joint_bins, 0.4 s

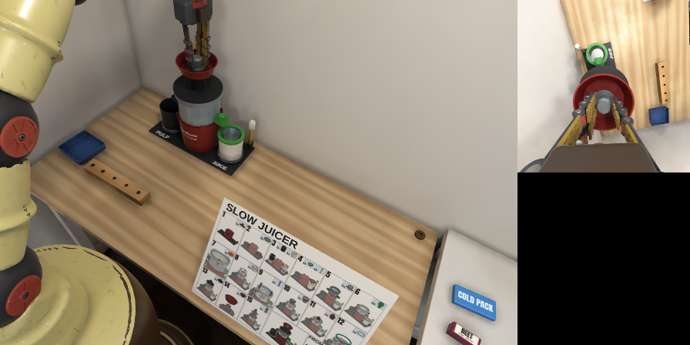R joints -6 32 16 61 0 69 116, 758 74 347, 1 0 -100, -94 35 -1, 29. Torso joints 252. Base. Camera 8 -369 904, 61 17 -78, 37 -92 9

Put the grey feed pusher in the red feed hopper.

128 129 129 128 128 127 128 84 128 128 128 128
